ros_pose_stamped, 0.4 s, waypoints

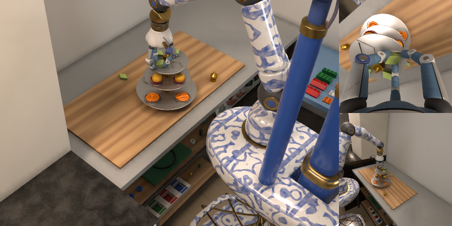R 481 91 199, 0 1 -100, 80 60 0, 29, tips 0 -22 146, 19 11 146, -20 11 146. Base. Camera -419 944 1188, 50 -51 -71, -69 -72 4
pose: {position: {x: 0.4811, y: 0.0910, z: 0.1993}, orientation: {x: -0.445, y: -0.896, z: -0.003, w: 0.002}}
gripper: {position: 0.0288}
thumb: {thumb_x: 0.0000, thumb_y: -0.0224, thumb_z: 0.1459}
index: {index_x: 0.0188, index_y: 0.0111, index_z: 0.1456}
middle: {middle_x: -0.0203, middle_y: 0.0108, middle_z: 0.1458}
base: {forward: 0.0000, left: 0.0000, turn_left: 0.000}

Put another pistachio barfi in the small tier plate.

pose: {position: {x: 0.4812, y: 0.0910, z: 0.1991}, orientation: {x: -0.445, y: -0.896, z: -0.003, w: 0.001}}
gripper: {position: 0.0343}
thumb: {thumb_x: 0.0000, thumb_y: -0.0249, thumb_z: 0.1460}
index: {index_x: 0.0210, index_y: 0.0122, index_z: 0.1457}
middle: {middle_x: -0.0226, middle_y: 0.0119, middle_z: 0.1460}
base: {forward: -0.0002, left: 0.0000, turn_left: 0.000}
